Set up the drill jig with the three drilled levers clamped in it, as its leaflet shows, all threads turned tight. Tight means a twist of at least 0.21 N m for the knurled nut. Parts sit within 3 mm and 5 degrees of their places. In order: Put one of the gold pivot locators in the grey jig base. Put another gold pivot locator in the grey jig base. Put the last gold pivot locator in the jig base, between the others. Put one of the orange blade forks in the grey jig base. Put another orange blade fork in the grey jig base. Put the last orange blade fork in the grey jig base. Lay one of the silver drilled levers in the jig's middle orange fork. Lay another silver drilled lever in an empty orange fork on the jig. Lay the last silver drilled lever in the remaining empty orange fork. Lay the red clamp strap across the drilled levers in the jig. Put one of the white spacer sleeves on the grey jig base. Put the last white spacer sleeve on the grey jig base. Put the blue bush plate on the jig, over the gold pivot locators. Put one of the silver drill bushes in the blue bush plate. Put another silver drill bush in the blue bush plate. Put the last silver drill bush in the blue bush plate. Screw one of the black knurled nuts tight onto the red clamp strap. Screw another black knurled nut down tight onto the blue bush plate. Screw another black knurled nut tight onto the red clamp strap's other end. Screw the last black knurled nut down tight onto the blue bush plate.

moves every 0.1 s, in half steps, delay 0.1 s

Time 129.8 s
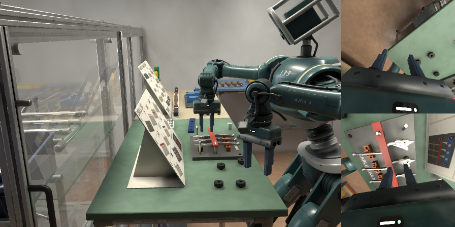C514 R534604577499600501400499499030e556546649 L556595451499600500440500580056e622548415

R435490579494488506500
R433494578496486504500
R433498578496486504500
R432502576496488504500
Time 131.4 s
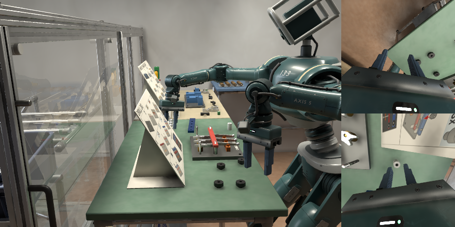C514 R497609607491598485406487470030e563553658 L556595451499600500440500580056e622549415

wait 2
R500508500500500500516
R501520499
R501534499
R501542499
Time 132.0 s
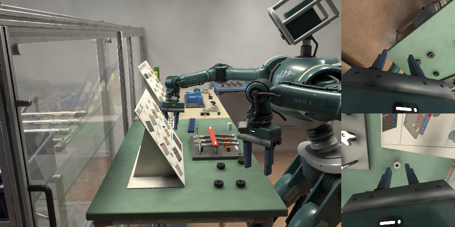C514 R497611607491599485405487470042e563554658 L556595451499600500440500580056e622549415

R500540500
R500530500e496508496
R500516500e499500499
R500508500
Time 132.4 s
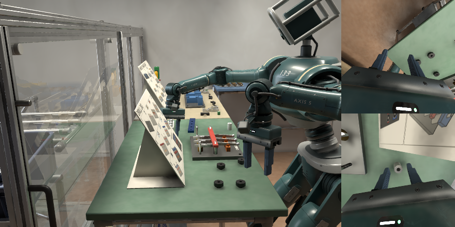C514 R497619607491599485405487470046e563557658 L556595451499600500440500580056e622549415

hold
R500502500
hold
hold
R500500500500500500460
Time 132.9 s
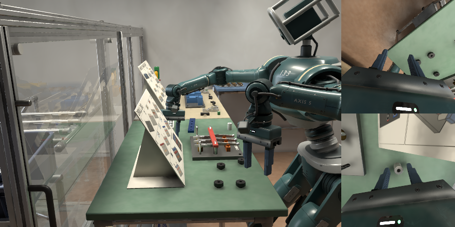C514 R497620607491598485405487470046e563557658 L556595451499600500440500580056e622549415

R500500500500500500460
R500500500500500500460
R500500500500500500467
hold
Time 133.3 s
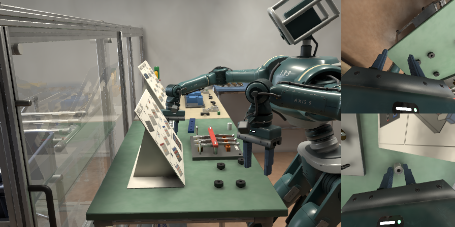C514 R497620607491598485405487470024e563557658 L556595451499600500440500580056e622549415

hold
R500498500
R504492501500500497500
R510484507
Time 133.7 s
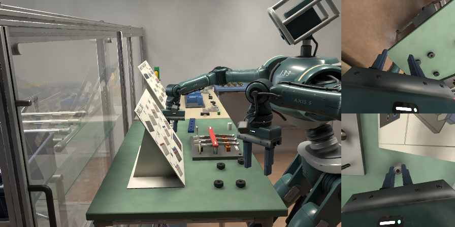C514 R497620607491599485405487470020e563557658 L556595451499600500440500580056e622549415

R522472515501502496500
R538464519
R556452510501502496500
R568446493501502496500
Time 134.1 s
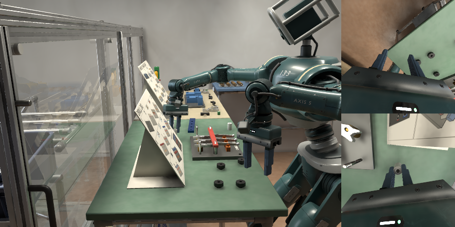C514 R503614610493599486405489471020e566554661 L556595451499600500440500580056e622549415

R564444460501502496500
R555450430501502496500
R544458407503502494500
R536464399500502494500e456474451
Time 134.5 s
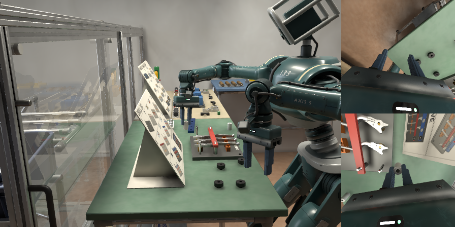C514 R516603600495599487404492472020e569550664 L556595451499600500440500580056e622549415

R529472394500502494500
R525478393
R520482394500502497500
R518486397500502497500
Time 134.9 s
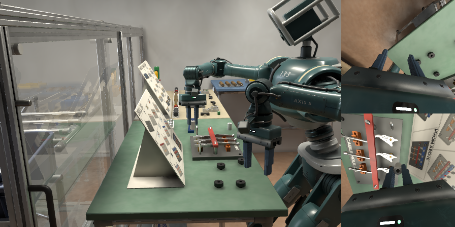C514 R521597578498599489404495474020e559545652 L556595451499600500440500580056e622550415

R516490407499502496500
R517496420499502496500
R514502437500502497500
R511508451501502496500
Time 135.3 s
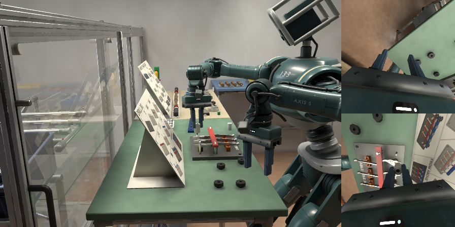C514 R525595559501599489403498475020e551544637 L556595451499600500440500580056e622550415

R506516472
R503520489500502497500
R501516499
R500510500
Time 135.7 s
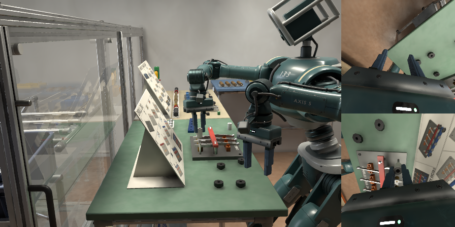C514 R526599554503599490403501477020e548545631 L556595451499600500440500580056e622550415

hold
hold
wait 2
R500502500
hold
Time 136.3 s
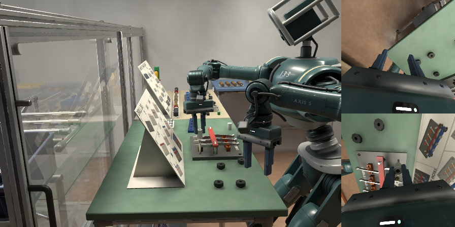C514 R526599554503599489403501477020e548546631 L556595451499600500440500580056e622550415

hold
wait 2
R500502500
R500506500
R500510500
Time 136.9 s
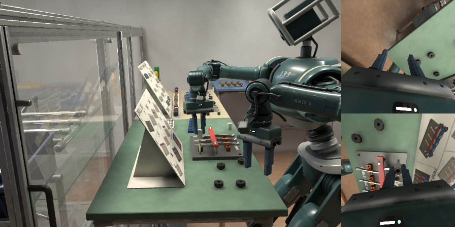C514 R526600554503599489403501477020e548546631 L556595451499600500440500580056e622550415

R500512500
R500512500501500499500
R499512499501500496500
R499510499
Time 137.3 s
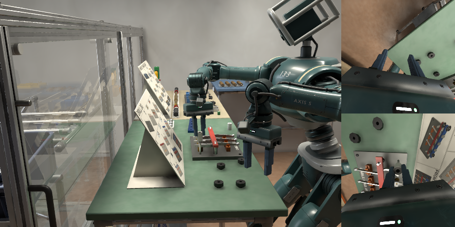C514 R526602554503599490403501477020e548547631 L556595451499600500440500580056e622550415

R497510500500498494500
R497510500
R497512500501500499500
R499512499500502503500
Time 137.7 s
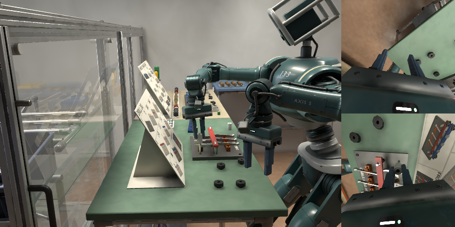C514 R526604554507599490403505476020e547549629 L556595451499600500440500580056e622550415

R500510500
R500510500497500506500
R503510500498500507500
R501510501
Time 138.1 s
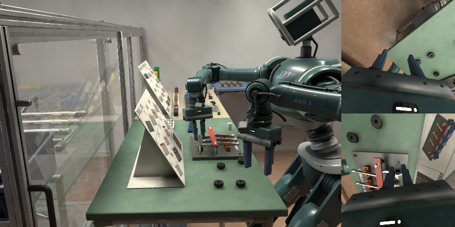C514 R526606554505599490403503476020e548549630 L556595451499600500440500580056e622550415

R500510500
R500512500
R501512499
R500510500
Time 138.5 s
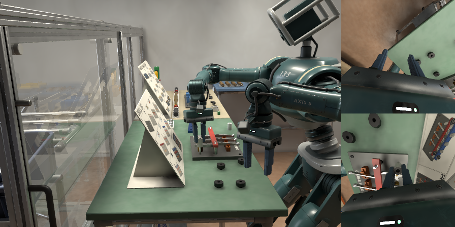C514 R526609554503599490403501477020e548550631 L556595451499600500440500580056e622550415

R500510500
R500510500
R500510500
R500510500
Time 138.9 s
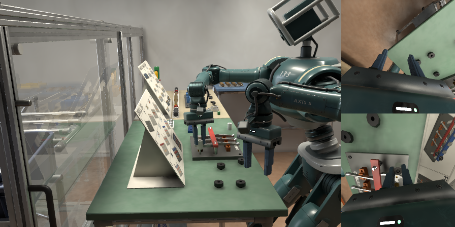C514 R526611554503599490403501476020e548551631 L556595451499600500440500580056e622550415

R500512500
R500512500
R500510500
R500510500
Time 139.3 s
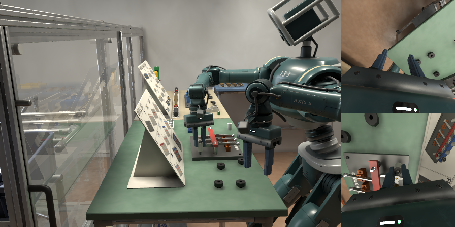C514 R526613554503599490403501476020e548553630 L556595451499600500440500580056e622550415

R500510500
R500510500
R500510500
R500508500
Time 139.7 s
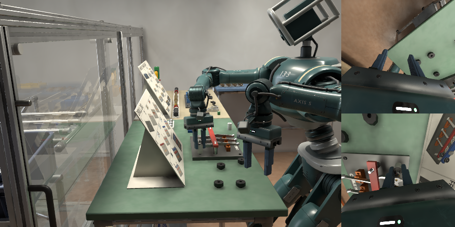C514 R526616554503599490403501476020e548554630 L556595451499600500440500580056e622550415

R500506500
hold
hold
R500502500500500500527
